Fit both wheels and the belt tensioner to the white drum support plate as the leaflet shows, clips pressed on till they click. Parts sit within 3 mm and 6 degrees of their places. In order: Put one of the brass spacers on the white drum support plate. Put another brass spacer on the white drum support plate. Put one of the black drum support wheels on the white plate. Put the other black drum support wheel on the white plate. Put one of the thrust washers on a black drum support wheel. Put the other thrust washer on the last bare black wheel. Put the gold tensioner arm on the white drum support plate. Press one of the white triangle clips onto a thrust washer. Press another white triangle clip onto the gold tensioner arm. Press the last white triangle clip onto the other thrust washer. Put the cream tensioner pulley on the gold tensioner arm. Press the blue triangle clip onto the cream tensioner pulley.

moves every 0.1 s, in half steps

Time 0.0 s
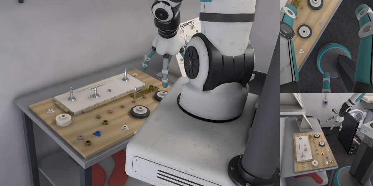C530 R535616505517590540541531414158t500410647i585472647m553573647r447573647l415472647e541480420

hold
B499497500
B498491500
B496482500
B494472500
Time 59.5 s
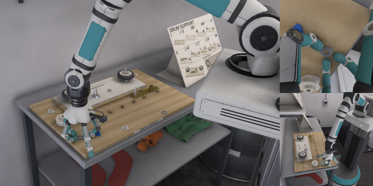C530 R459684481500600500402500482030t500477633i610464632m513518632r486519632l390464632e507532472

Rt500505500m497496500r503496500
Rt500505500
Rt500505500m497496500r503496500
Rt500504500m497496500r503496500
Rt500499500m500501500r503496500
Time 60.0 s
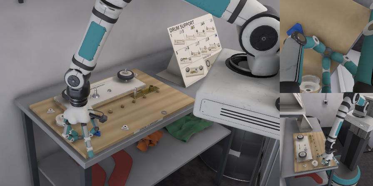C530 R459684481500600500402500482019t500483633i610464632m511514633r489514633l390464632e507531472

Rt500501499m499499499r501499499l498499498
Rt500504497i501500499m498497497r502498497l500500499
Rt500506496i497501502m497496497r502497497l503501503
Rt500506496i495502504l506502505
Ri495501504m497495497l506502505
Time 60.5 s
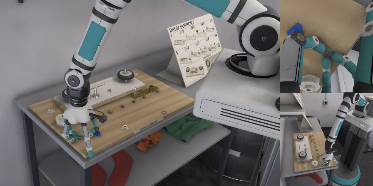C530 R459684481500600500402500482019t500483633i604466637m510515633r490514633l392465634e507532472

Ri497501502l506502505
Ri498500501r502496497l507502505
hold
hold
R504492502
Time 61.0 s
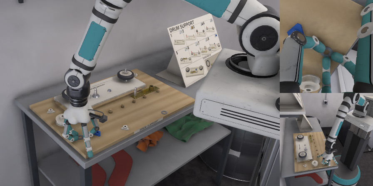C530 R459684481500600501402500482019t500483633i600468640m510514633r490514633l394466636e507531472

R504480502
R501468509m498495497l506502504
R495462522i502500499l506502504
R488462543l506502504
R483464565
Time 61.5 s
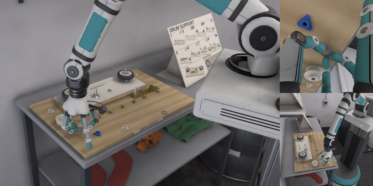C530 R458676485500600500402500482019t500483633i598468642m510514633r490514633l403468642e510527474

R479466578
R476468586
R475468589
R476470592
R475472594
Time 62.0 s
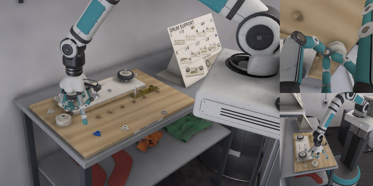C530 R450668508500600500402500482019t500483633i599468641m510514633r490514633l406469643e513527485

R473474593
R475476589
R476480586
R479486578
R481492568
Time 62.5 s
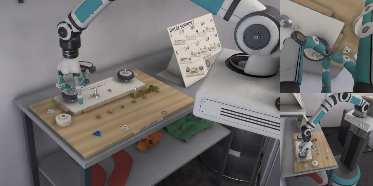C530 R443663532500600500402500482019t500483633i599468641m510514633r490514633l406469643e513535496

R488500549
R492508534
R497508516
hold
R502498501
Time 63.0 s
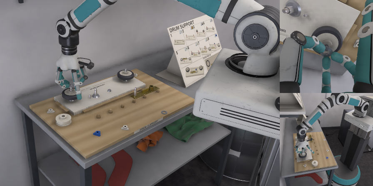C530 R441664540500600500402500482019t500483633i599468641m510514633r490514633l406469643e513542499

Rm499494497
hold
R503500499
R503504499498500499500
R503506499496500498500
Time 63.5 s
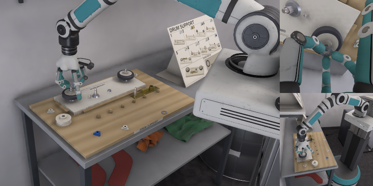C530 R441664540500600500402500482019t500483633i599468641m512513633r490514632l406469643e513542499

R504508502m496496496
R504506502
R502506501
R502508501
R503510499
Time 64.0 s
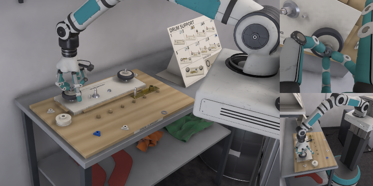C530 R441667540501600498402501482019t500483633i599468641m512513633r489514633l406469643e512545500

R503508499
R502508501
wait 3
Rt500504498m497498498r502498499
Rt500501500m499499500r500499500
R503498499t500499500m500501500r500501500
Rm501501500r499501500
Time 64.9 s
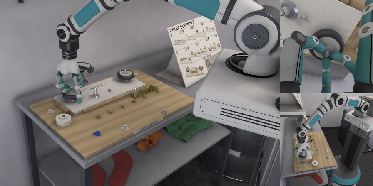C530 R441669540501600498402501482020t500482633i599468641m512514633r489514633l406469643e512546500

Rt500498500
Rt500498500m501502500r499501500
Rt500496500i505498496m502504500r498503500l493498496
Rt500496500i509497493m502504500r497504500l490497493
Ri507498495m501503500r498503500l488496491
Rm500502500r499502500l492497493
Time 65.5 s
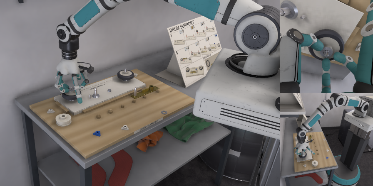C530 R441669540501600498402501482030t500477633i606466636m514518633r486518633l397466638e512546500

R502496501i507498493l493498494
R502488501i505498495
R506480501i506498495
R519472497501500503500
R537470494505500504500
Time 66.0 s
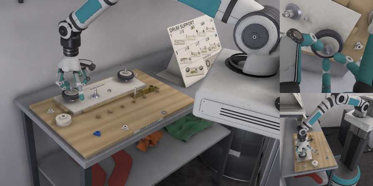C530 R443665540500600499402499482031t500477633i613464629m514519633r486519633l395466636e513542500

R565474491506500507500
R588484488507500509500
R602492485506500511500
R607498483508500512500
R609502484509500510500
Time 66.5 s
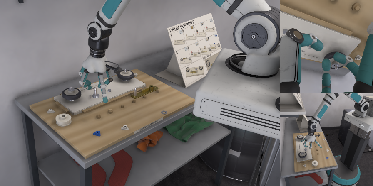C530 R467662536489599507402491482031t500477633i613464629m514519633r486519633l395466636e524520499

R609504484508500508500
R608508486508500508500
R607510485509500508500
R607510483508500506500
R607510483509500504500
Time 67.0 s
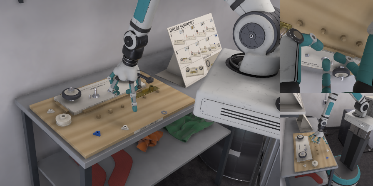C530 R496665533482597514403485481031t500477633i613464629m514519633r486519633l395466636e535509500

R607512485509502504500
R607514485509502504500
R608514486508500501500
R602514485507500499500
R590512489507502499500
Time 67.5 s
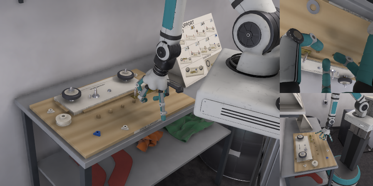C530 R523668529480596522403485480031t500477633i613464629m514519633r486519633l395466636e543507506

R575510489505502498500
R556508491505500498500
R538506492
R519502495
hold
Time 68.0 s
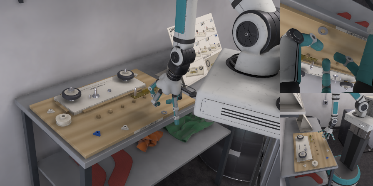C530 R534670528481595525403486480031t500477633i613464629m514519633r486519633l395466636e547509511

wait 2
R502500501
R504502502498500499500
R506506502493502495500
R507514505489502491500
R510522507484500487500
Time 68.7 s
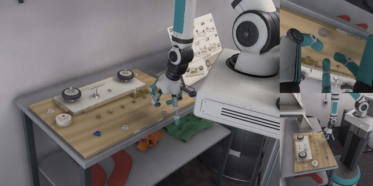C530 R535672528485597521402489481031t500477633i613464629m514519633r486519633l395466636e547510512

R511528509480500485500
R511530509480500485500
R511530509480500485500
R510528507483500488500
R507526503486500492500
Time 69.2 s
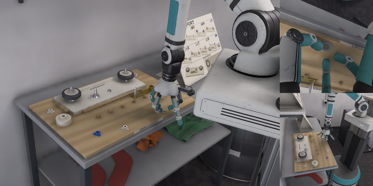C530 R538680530498600503402499482031t500477633i613464629m514519633r486519633l395466636e546517518

R504524500
R502518501
R503508499500500500500
Rl495498495
Rl494498495
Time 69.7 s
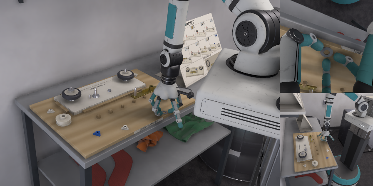C530 R538684530500600501402500482030t500477632i613464629m514519632r486519633l394466635e545520520

R500502500t500499500l494497494
Rt500502500m499498500r501498500l494498494
Rt500504500m497496500r503496500l496499496
Rl497499497
Rt500504500m497496500r503496500
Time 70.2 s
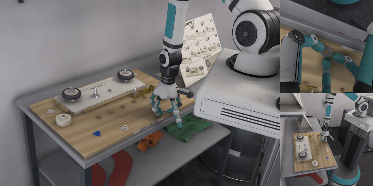C530 R538684530500600500402500482024t500480632i613464629m512516632r488516632l390465632e545520520

Rt500504500m497496500r503496500
Rt500504500
Rt500499500m500501500
Rt500501498i499500501m499498498r501499498
Rt500504497i497501503m497497497r502497497l500500499
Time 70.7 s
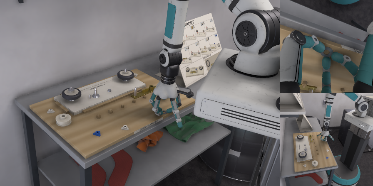C530 R538684530500600500402500482020t500482632i613464629m511515632r490514632l390464632e545520520

Rt500505497i494502505m497496497r503496497l503501503
Ri493502506l506502505
Ri494502505l506502505
Ri494502505l507502506
Ri494502505
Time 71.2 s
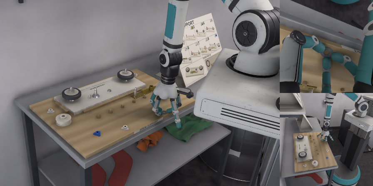C530 R538684530500600500402500482020t500482632i604466637m511515632r490514632l392465634e545520520

hold
R503498499l507502506
R503486499
R499474502
R493466512
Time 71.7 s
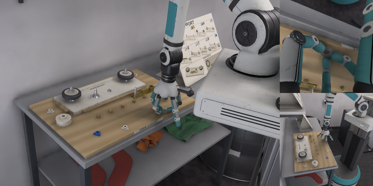C530 R538682531500600500402500482020t500482632i600468640m511515632r490514632l400467640e546518519

R482466527
R469470547
R457472564
R449474574
R447474577
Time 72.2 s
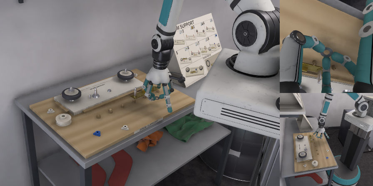C530 R528674544500600500402500482020t500482632i600468640m511515632r490514632l401468641e547515517

R447476577
R446476579
R446478579
R446480579502500501500
R446480579
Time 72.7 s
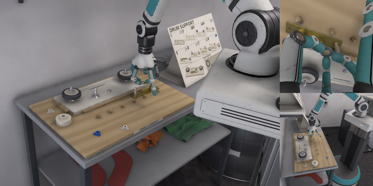C530 R513668566500600500402500482020t500482632i600468640m511515632r490514632l401468641e545520520

R446480579
R447482577
R452486571
R459490561
R465492550
